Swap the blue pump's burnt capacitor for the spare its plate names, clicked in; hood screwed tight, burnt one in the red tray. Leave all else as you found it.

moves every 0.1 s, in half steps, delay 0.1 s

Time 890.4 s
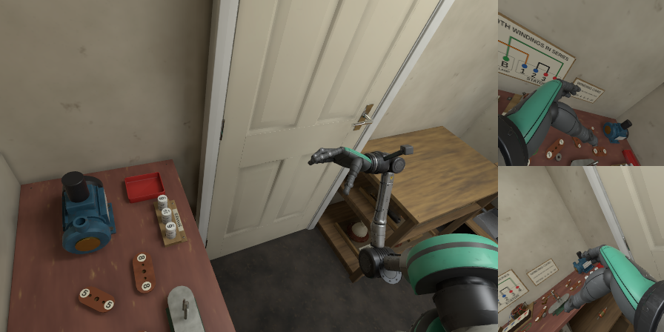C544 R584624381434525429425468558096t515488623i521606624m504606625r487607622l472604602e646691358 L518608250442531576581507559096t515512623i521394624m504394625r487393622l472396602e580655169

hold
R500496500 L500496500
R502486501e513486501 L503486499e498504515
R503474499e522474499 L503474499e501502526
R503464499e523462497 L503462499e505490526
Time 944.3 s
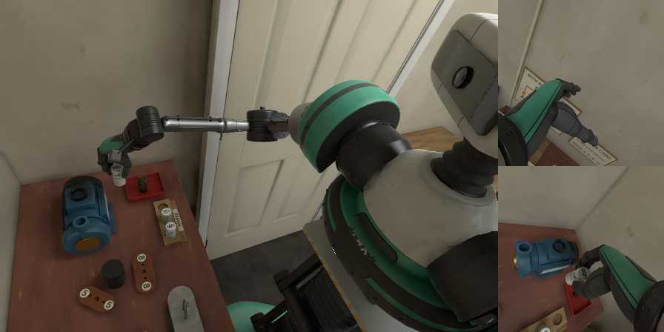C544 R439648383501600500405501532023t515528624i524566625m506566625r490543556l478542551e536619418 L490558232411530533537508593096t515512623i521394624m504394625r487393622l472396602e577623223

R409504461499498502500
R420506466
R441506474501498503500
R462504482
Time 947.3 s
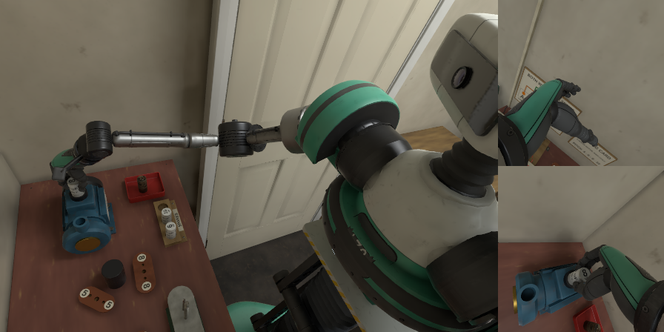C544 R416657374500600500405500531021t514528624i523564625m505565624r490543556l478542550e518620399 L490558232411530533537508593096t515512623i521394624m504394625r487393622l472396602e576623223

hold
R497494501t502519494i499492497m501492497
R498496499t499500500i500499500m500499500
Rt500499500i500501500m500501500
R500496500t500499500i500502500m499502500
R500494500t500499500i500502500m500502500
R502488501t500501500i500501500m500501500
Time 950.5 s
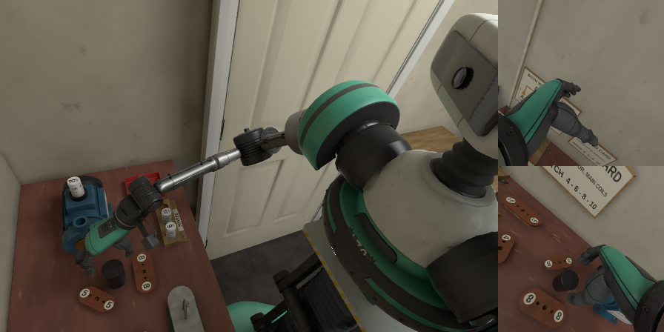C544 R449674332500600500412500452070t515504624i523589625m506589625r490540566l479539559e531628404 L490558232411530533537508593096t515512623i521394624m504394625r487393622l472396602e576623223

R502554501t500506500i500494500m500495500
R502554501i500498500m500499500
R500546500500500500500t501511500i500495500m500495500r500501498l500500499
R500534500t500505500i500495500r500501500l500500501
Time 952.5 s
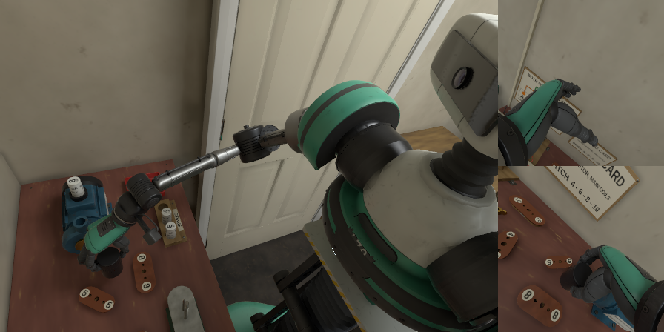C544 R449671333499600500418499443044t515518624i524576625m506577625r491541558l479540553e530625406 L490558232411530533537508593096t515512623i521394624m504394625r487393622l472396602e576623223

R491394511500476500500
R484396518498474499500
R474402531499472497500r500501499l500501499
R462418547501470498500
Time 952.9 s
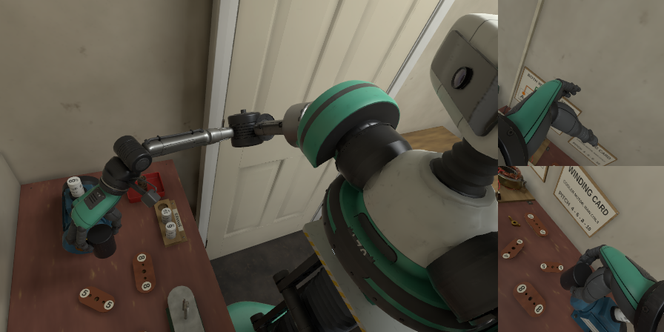C544 R447648336500600500429500429044t515518624i524576625m506577625r490542557l478541552e523616410 L490558232411530533537508593096t515512623i521394624m504394625r487393622l472396602e576623223

R450436563500468500500
R441460574500468500500
R435480580500470500500
R431496582500474500500
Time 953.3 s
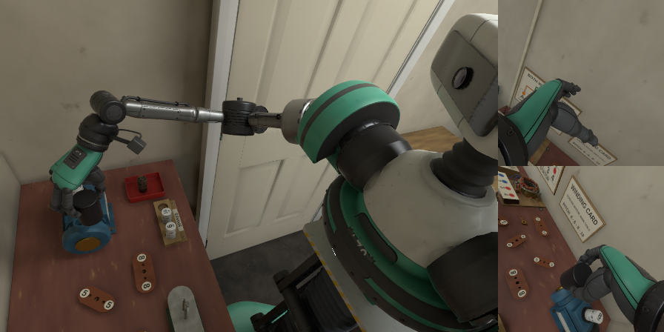C544 R437634348500600500447500415044t515518624i524576625m506577625r490543556l478542551e517609409 L490558232411530533537508593096t515512623i521394624m504394625r487393622l472396602e576623223

R431504582500476500500
R438506575502478501500
R447506568502480501500
R460504551502484501500
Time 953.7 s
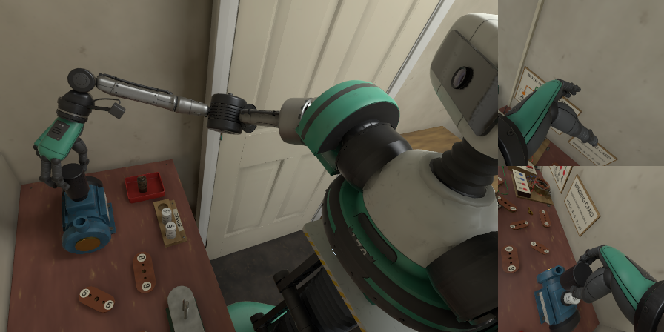C544 R423634365501600499464500407044t515518624i524576625m506577625r490543556l478542551e508602402 L490558232411530533537508593096t515512623i521394624m504394625r487393622l472396602e576623223

R475504534502490501500
R487502518
R495500509502498501500
hold
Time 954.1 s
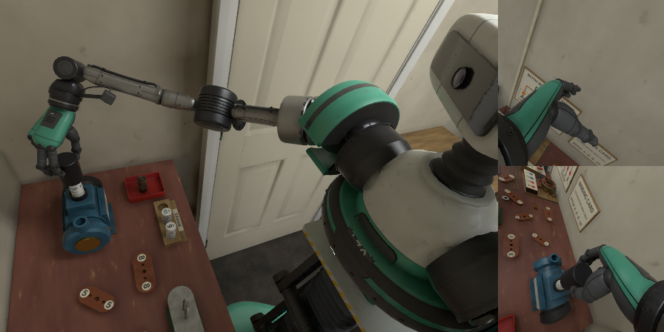C544 R416635373501600499472500404043t515518624i524576625m506577625r490543556l478542551e502595395 L490558232411530533537508593096t515512623i521394624m504394625r487393622l472396602e576623223

hold
hold
R498516503t503531491i498484496m500485496
R499532506501500503500t504533490i498483496m500484495
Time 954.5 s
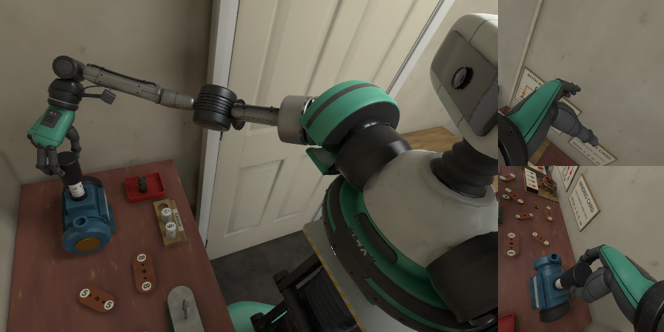C544 R416636374500600500472500404043t515518624i524576625m506577625r490543556l478542551e501595395 L490558232411530533537508593096t515512623i521394624m504394625r487393622l472396602e576623223

R500542504t504535489i498482496m499483495
R501544503
R500544500
R500540500i498481496
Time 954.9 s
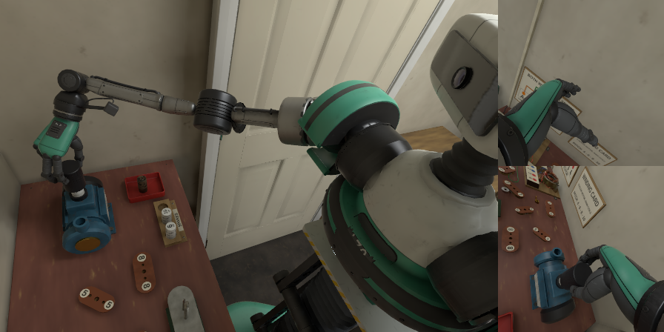C544 R416645374499600500473500404043t516519624i524576625m505577625r490543556l478542551e502597394 L490558232411530533537508593096t515512623i521394624m504394625r487393622l472396602e576623223

R500530500
R500522500
R500518500
R500518500500506500500
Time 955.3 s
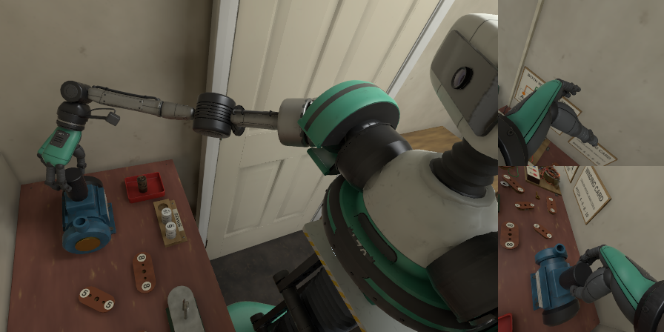C544 R416651374499600500472500404043t516519624i524576625m505577625r490543556l478542551e502598392 L490558232411530533537508593096t515512623i521394624m504394625r487393622l472396602e576623223

R500512500500526500500
R499508502500550500500
R499508502500562500500t501534490
R500510500501576498500
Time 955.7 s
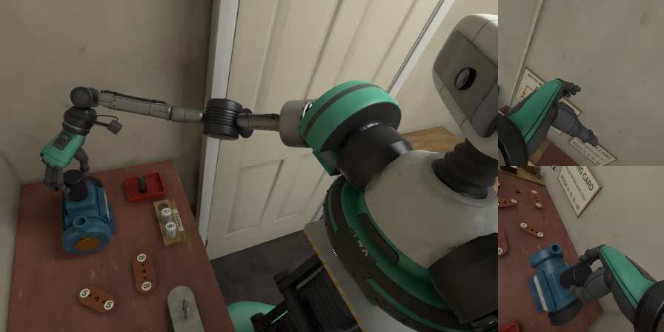C544 R416652374499600500450500413042t516519624i524576625m505577625r490543556l478542551e507604398 L491558232411530533537508593096t515512623i521394624m504394625r487393622l472396602e576623223

R501510498498594499500e557558530
R501510498497606501500e551568501
R499510502500610500500e534554486
R499510502500610500500e514538473
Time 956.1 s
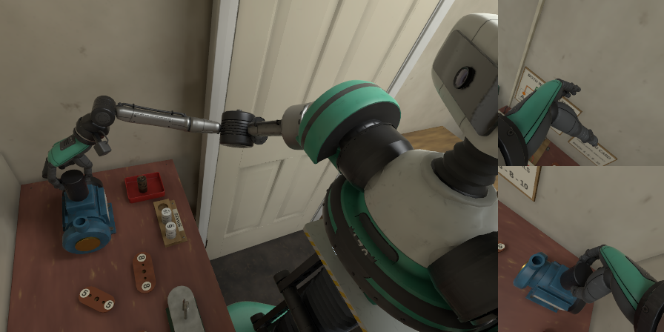C544 R416652374500600500406500465042t514519624i524576625m505577625r490543556l478542551e518615404 L491558232411530533537508593096t515512623i521394624m504394625r487393622l472396602e577623223

R500510500500612500500e496528456
R499508502500614500500e480520436
R499508502500614500500e466508421
R499508502501614498500e456494410
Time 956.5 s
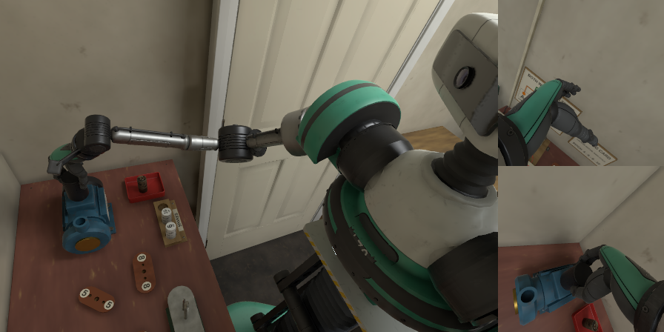C544 R416652374499600499410500544042t514518624i524575625m505576625r490543556l478542551e518621396 L490558232411530533537508593096t515512623i521394624m504394625r487393622l472396602e577623223

R499508502501614498500e447474402
R499506502503608499500e445456406
R501506503503594499500
R501506503501582498500
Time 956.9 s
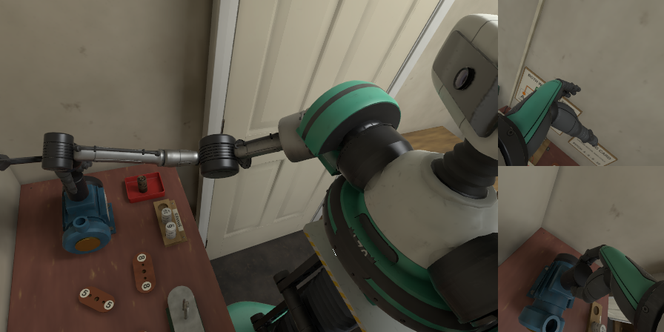C544 R416653374499600500468500595042t514518624i524575625m505576625r490543556l478542551e507616376 L490558232411530533537508593096t515512623i521394624m504394625r487393622l472396602e576623223

R501506503501564498500t502520496i499490498m501491498
R503504502501538498500t501502500i500499500m500499500
R502504501500504500500t501499500i500501500m500501500
R501506503500468500500t500499500i500502500m499501500
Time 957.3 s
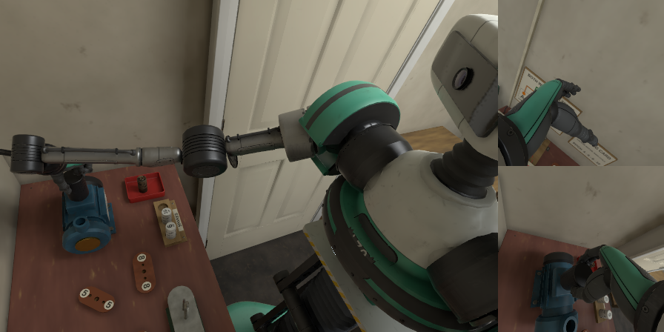C544 R416653374500600500505500600045t514517624i525576625m506577625r490543556l478542551e499603364 L490558232411530533537508593096t515512623i521394624m504394625r487393622l472396602e576623223

R502506501500442500500t500499500i500502500m500502500
R503502499500428500500t499498500i500503500m500503500
R503500499500412500500t500494500i500505500m500505500r500498502l500499501
R502498501500396500500t500495500i499504500m501503500r500498506l501498505
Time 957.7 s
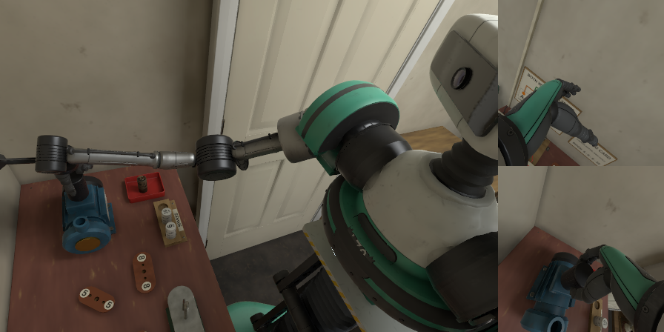C544 R416654374500600500462500592050t514514624i524579625m505580625r490543556l478542551e506615373 L490558232411530533537508593096t515512623i521394624m504394625r487393622l472396602e576623223

R502498501500390500500t501498500i499502500m501501500r500500505l500499504e553528598
R503498499500388500500r500499503l500499503
R503498499500388500500r500500502l501498503
R500500500499386502500t500501500r500500502l501498503
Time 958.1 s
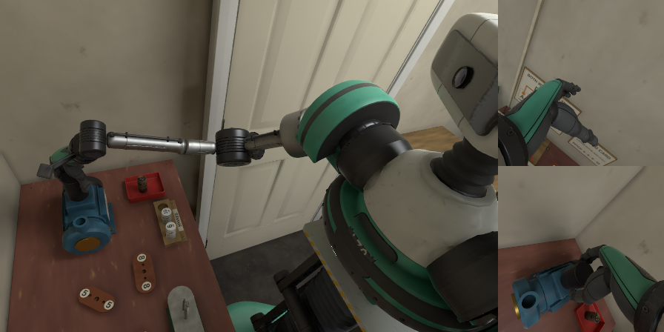C544 R416653374501600501407500536056t515511624i523582625m506582625r490541561l478540555e516622392 L490558232411530533537508593096t515512623i521394624m504394625r487393622l472396602e576623223

R499498502497388501500r500500502
R499498502497390501500r500500502
R497496501497390501500r500500502l500501501
R497496501497394501500r500500502
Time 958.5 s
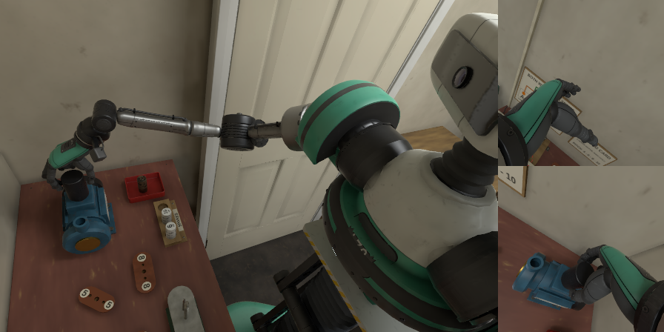C544 R416654374500600501410501456055t515512624i523582625m506582625r490541564l479538558e519617403 L490558232411530533537508593096t515512623i521394624m504394625r487393622l472396602e577623223

R497496501497406501500l500501501
R497496501500418500500
R499496502500428500500t500503500i500497500m500498500
R500496500499452502500t500508500i500492500m500492500
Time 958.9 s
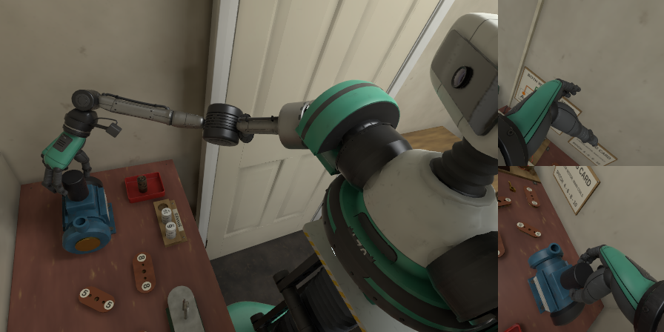C544 R416653374500600501457501410055t515512624i523582625m506582625r490541566l478539559e508607396 L490558232411530533537508593096t515512623i521394624m504394625r487393622l472396602e577623223

Rt500503500i500499500m500499500
R502500501500520500500t501513498i500495499m500495499r500500499l500500499
R502500501501552498500t502525494i499490498m500491497r500500497l501500497
R503502499500566500500t503534491i499484497m500485496
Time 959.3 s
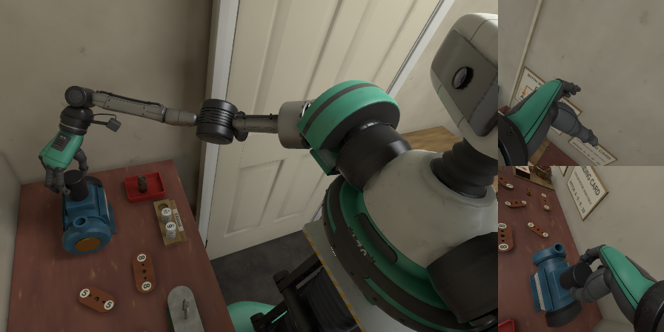C544 R416653374500600500459500409046t514517624i524577625m506578625r490541565l478539559e504603393 L490558232411530533537508593096t515512623i521394624m504394625r487393622l472396602e576623223

R503500499500580500500r500500497
R502500497500594500500t504533491i498482497m499483496r500500497l501500498
R500500496499604502500l500500498e547550512
R502500497499610502500t506533490r500500497l500500498
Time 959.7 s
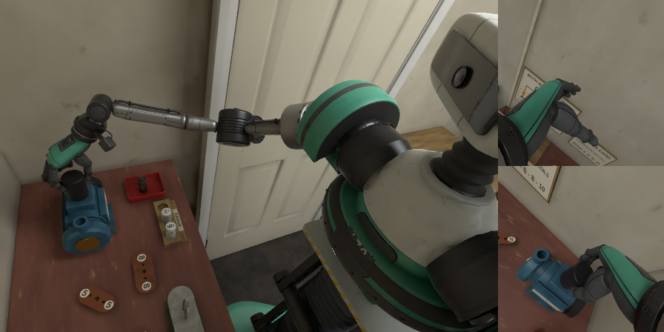C544 R416653374500600501414501449043t513518624i524576625m506577625r490541561l479539555e516614403 L490558232411530533537508593096t515512623i521394624m504394625r487393622l472396602e577623223

R501502498500614500500l500500498
R499502497500614500500r500501497l500501498
R499500497500614500500
R498500499500614500500
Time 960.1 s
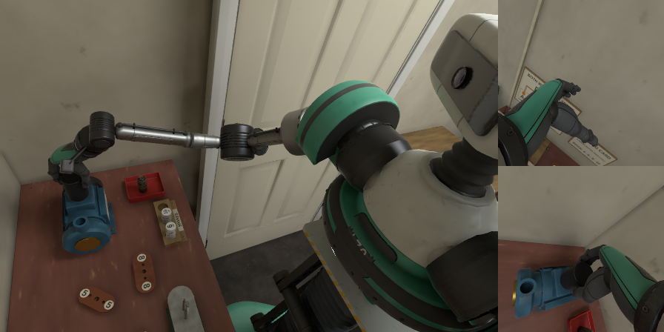C544 R416653374500600499404500529043t514519624i524576625m505576625r490541558l479540553e519622398 L490558232411530533537508593096t515512623i521394624m504394625r487393622l472396602e576623223

R498500499501612498500i498482496r499501498l500501499
R498500499501612498500
R498498499501604498500
R497498501501590498500
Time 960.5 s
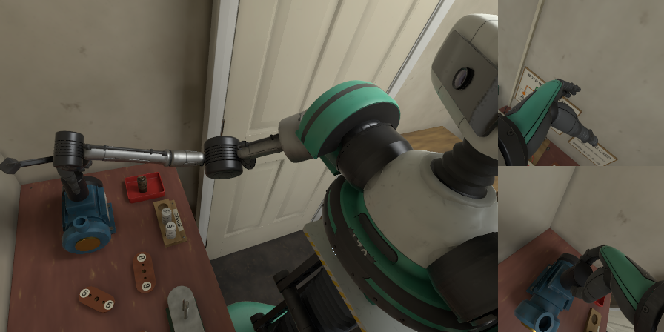C544 R416653374499600499456500590043t515518624i524576625m505576625r490542556l478541552e510620379 L490558232411530533537508593096t515512623i521394624m504394625r487393622l472396602e576623223

R496498502501580498500t504532490i498483496m501485495r500501499l500501499
R499498502501558498500t502516497i499492499m501493498r500501500
R500496500503532499500t501500500i500501500m500500501r500499500l500500501
Rt501499500i500502500m499501500r500499500l500499501
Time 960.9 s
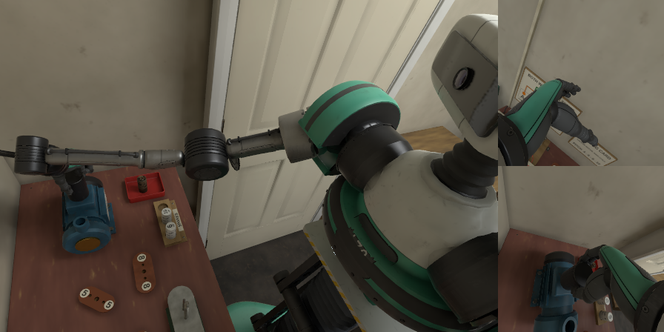C544 R416654374499600500504500600044t513517624i524576625m506576625r490543556l478542551e500605364 L490558232411530533537508593096t515512623i521394624m504394625r487393622l472396602e576623223

R500498500500504500500t502499500i500502500m499501500
Rt502499500i500502500m500502500
Rt501498500i500504500m500503500
Rt501494500i500505500m501506500r500499504l501499502
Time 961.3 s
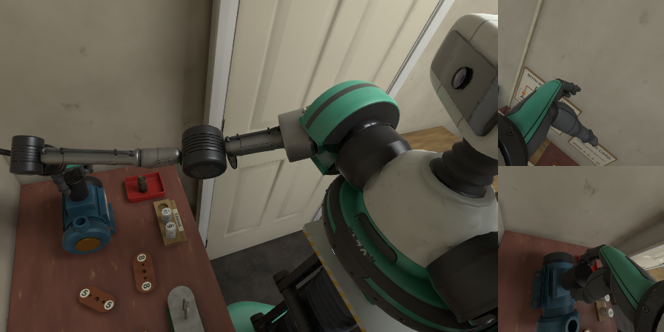C544 R416653374499600500507500600049t514515624i524578625m505579625r490542556l478541552e499602363 L490558232411530533537508593096t515512623i521394624m504394625r487393622l472396602e576623223

R500500500501484498500t501496500i500503500m501504500l501498503
R500500500501458498500t500498500m501501500r500499507l501499506
R502502501500440500500t500501500
R503500502500428500500r500500504l501500503
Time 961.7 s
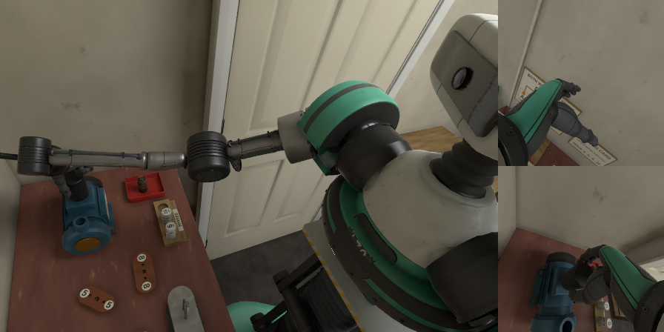C544 R416653374500600501488499599057t515511624i524582625m506582625r490540562l478539556e502608366 L490558232411530533537508593096t515512623i521394624m504394625r487393622l472396602e576623223

R503500502500410500500r500500502l500500502
R502500501500396500500r500500502e555548594
R501500498500388500500l500500501
R501500498500388500500
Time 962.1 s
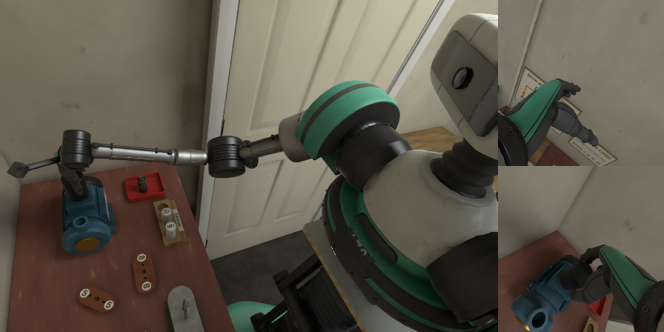C544 R416654374500600501428499569055t515512624i524582625m506582625r490540565l478539559e512621382 L490558232411530533537508593096t515512623i521394624m504394625r487393622l472396602e576623223

R500498500498388499500
R500498500498388499500
R499498502497388501500
R498498503497388501500
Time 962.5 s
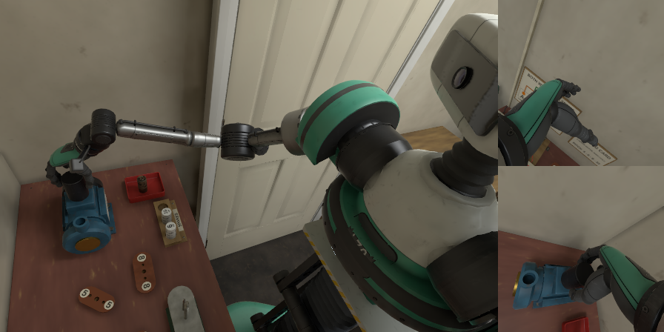C544 R417654374501600501400501493055t515512624i524582625m506582625r490540566l478539559e519622398 L490558232411530533537508593096t515512623i521394624m504394625r487393622l472396602e576623223

R496496502497390501500
R496498502497394501500
R496498502497408501500
R497496501499420502500
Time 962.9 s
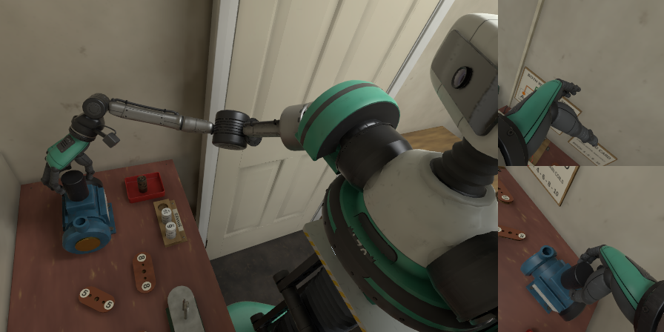C544 R416654374500600501435501424055t515512624i524582625m506582625r490540566l478539559e514613400 L490558232411530533537508593096t515512623i521394624m504394625r487393622l472396602e576623223

R500496500500432500500t500503500i500497500m500497500
R501496498500456500500t500509500i500491500m500491500
R501498498500486500500t500505500i500498500m500498500
R501500503500524500500t501517497i499493499m500493498r500500498l501500499
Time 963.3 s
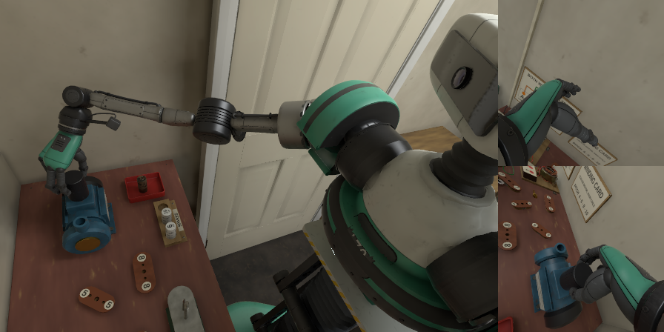C544 R416653374500600500471500404047t515515624i524577625m506577626r490540566l478539559e502601391 L490558232411530533537508593096t515512623i521394624m504394625r487393622l472396602e576623223

R501500503500554500500t502530493i499488498m500488496r500500497l501500497
R503500499500568500500t504539488i498482496m500483494
R501500498500582500500t504536488r500500497l501500497
R501500498499596502500t504539487i498479495m499479493r500500497
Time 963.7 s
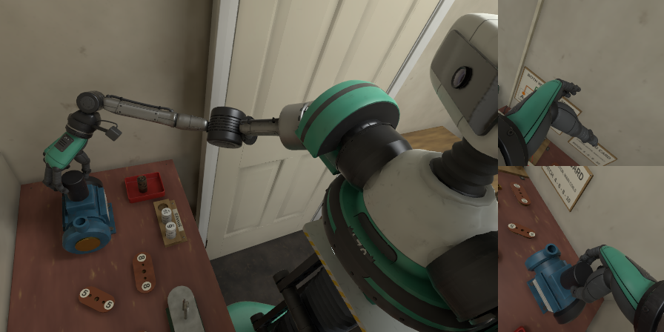C544 R416653374500600501436501423043t514519624i524577625m507577625r490540563l479539557e510610398 L490558232411530533537508593096t515512623i521394624m504394625r487393622l472396602e576623223

R502500497499604502500m499479494l500500498
R500500496497606501500t504538487r500500497l500500498
R499502497498608499500l500500498
R498500499498610499500
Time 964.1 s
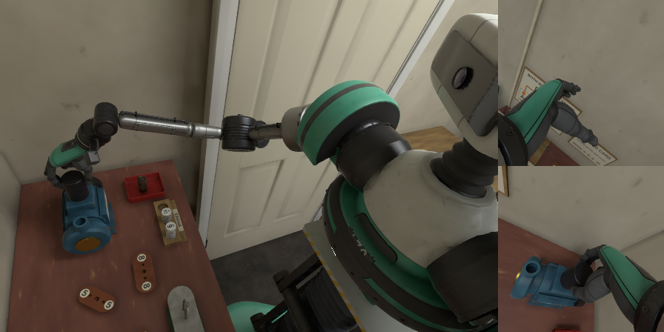C544 R416653374500600500401500488043t514519624i524576625m506577625r490540560l479539554e520618403 L490558232411530533537508593096t515512623i521394624m504394625r487393622l472396602e576623223

R498500499500614500500t505536488i498481496m499480494r500501498l500501498
R498500499500614500500
R498500499500614500500t505535489i498482496m500482494
R500500500501614498500t504534489r500501499l500501499
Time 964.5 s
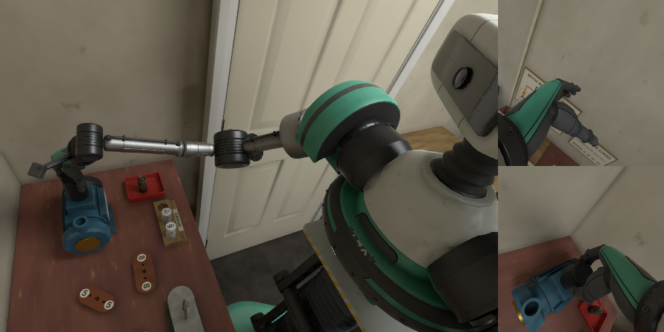C544 R416654374499600499424500565043t515518624i524576625m506576625r490541557l478540552e515622390 L490558232411530533537508593096t515512623i521394624m504394625r487393622l472396602e576623223

R500498500501604498500i498483497m500483495
R497498501501588498500t504534490r499501499l500501499
R497498501501578498500t504532491i498484497m499484496
R500498500501560498500t503516497i499493498m500492498r500501500
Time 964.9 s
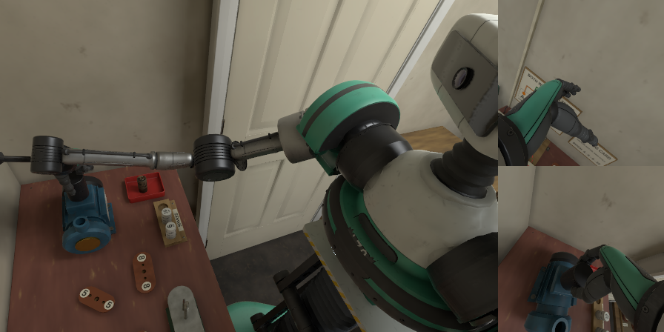C544 R416654374499600500485500599043t514517624i524575625m506576625r490542556l478541551e505613371 L490558232411530533537508593096t515512623i521394624m504394625r487393622l472396602e576623223

R502496501501532498500t501500500i500501500m501500500r501500500
R500498500501496498500t501499500i500501500m501501500l500499500
R500498500500460500500t501499500i500502500m500502500
R503500499500438500500t501499500i500502500m500502500
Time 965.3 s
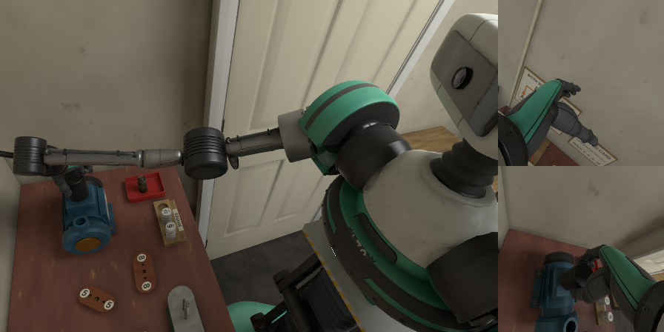C544 R416654374499600500498500600047t514515624i524577625m507578625r491542556l478541551e500604364 L490558232411530533537508593096t515512623i521394624m504394625r487393622l472396602e576623223

R504500500501424498500t500498500i500503500m500503500
R503500499501408498500t500494500i500505500m500505500r500499504l501499502
R501500498500394500500t500496500i500503500m500503500r499499504l501499505e554544596
R501500498498390499500t500498500m500501500r499499507l501499504
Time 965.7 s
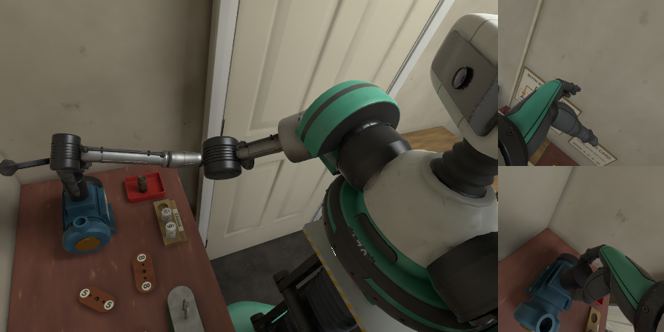C544 R416654374500600501441499581055t515511624i524581625m507582625r491541558l478540552e509619378 L490558232411530533537508593096t515512623i521394624m504394625r487393622l472396602e576623223

R500500500498388499500t500501500
R500498500497388501500r500500504l500500503
R500498500497388501500r500500502l500500503
R500498500497388501500r500500502
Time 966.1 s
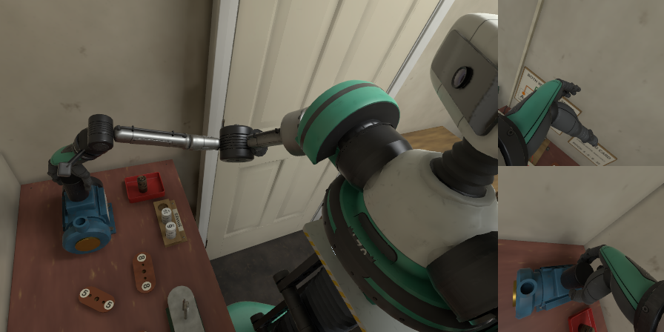C544 R416654374500600501401500512056t515511624i524582625m507582625r490540564l478539557e519622397 L490558232411530533537508593096t515512623i521394624m504394625r487393622l472396602e576623223

R499498502497390501500l500500502
R496496502497392501500
R496496502497396501500l501500501
R497496501497410501500
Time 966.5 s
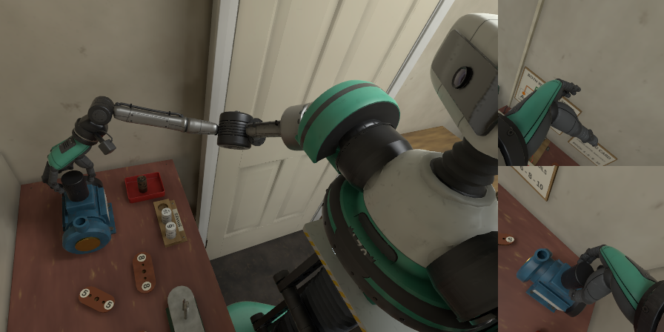C544 R416654374500600501423501436056t515511624i524582625m507582625r490540566l478539559e516615402 L490558232411530533537508593096t515512623i521394624m504394625r487393622l472396602e577623223

R497498501499422502500
R497498501500432500500t500504500i500497500m500497500
R501496498500456500500t500509500i500491500m500491500
R501496498500486500500t500504500i500498500m500498500
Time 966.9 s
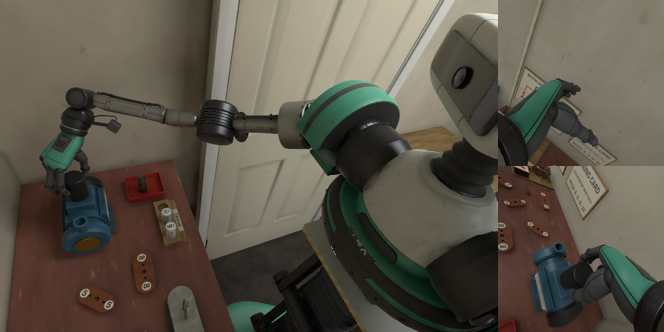C544 R416654374500600500467500405052t515513624i524580625m507580625r490540566l479539559e504603393 L490558232411530533537508593096t515512623i521394624m504394625r487393622l472396602e576623223

R501502503502524501500t501516497i499493499m499494498r500500498l500500498
R501502503500554500500t502530493i499488498m499489496r500500497
R504500500500568500500t504538488i498482496m499483495l500500497
R504500498500582500500t504536489r500500497
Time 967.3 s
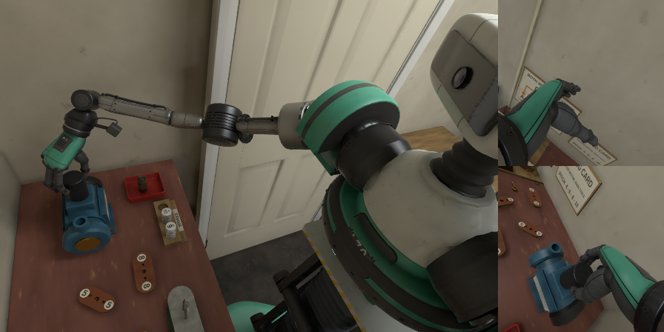C544 R416654374500600500447500415043t514518624i524577625m506577625r490540564l479539557e507607396 L490558232411530533537508593096t515512623i521394624m504394625r487393622l472396602e576623223

R502500497500596500500t505538487i498478495m500480494r500500497l501501498
R500500496497606501500l501501498e545550506
R502500497499610502500r500500497l501501498
R502500497500612500500t506538487l500500498
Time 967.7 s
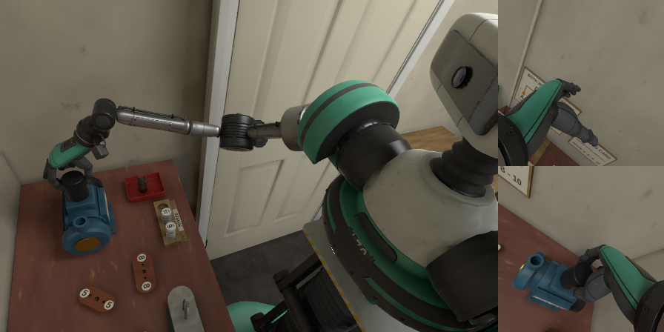C544 R416654374500600500405500470043t513519624i524576625m506576625r490540561l479540555e518617403 L490558232411530533537508593096t515512623i521394624m504394625r487393622l472396602e576623223

R499500497500612500500t506536488i498479495r500501497l500500498
R499500497500614500500t506535489i498480496m500481495l500500498
R499500497502614501500t506534490i498481496m500482495r500501498l500501498
R498500499502614501500t505533490i498482496m499483495r500501498
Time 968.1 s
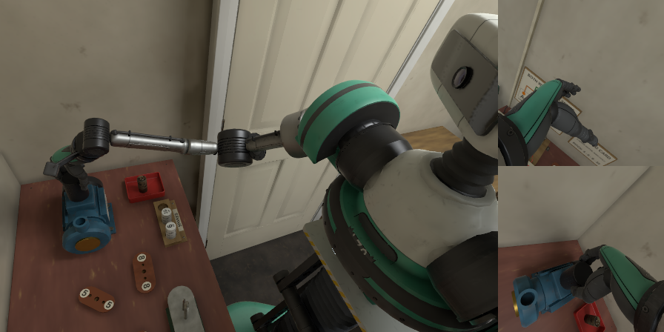C544 R416654374500600499413500550043t514518624i524576625m507576625r490541558l479541552e518623393 L490558232411530533537508593096t515512623i521394624m504394625r487393622l472396602e576623223

R497500498500612500500t505531491i498483496m499484495
R497498498501602498500t504530492m499485496r499501499
R496498500501586498500i498484497m500486496r499502499
R497498501501576498500t504529493i498485497m500487496r500501500
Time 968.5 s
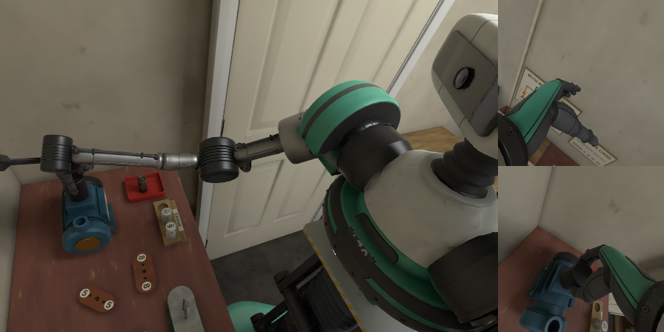C544 R416654374500600499472501596043t514518624i524576625m506576625r490542556l478541551e507617374 L490558232411530533537508593096t515512623i521394624m504394625r487393622l472396602e576623223

R499498502503558499500t503514498i499493499m500494499
R500496500503532499500t501500500i500501500m500500501r500499500
R500496500500512500500t501500500i500502500m500501500r500499500
R500498500t501499500i500502500m500502500
